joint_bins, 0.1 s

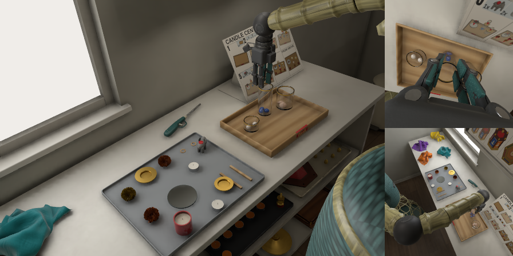R joints 134 46 25 85 -56 -66 13, 803 -509 159, 0 0 -100, 1 -100 0, 31. Torso joints 606. Base. Camera 4 439 876, 64 -46 -61, -63 -77 -8

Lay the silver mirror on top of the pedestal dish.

130 126 127 133 129 129 133 70 128 128 128 128
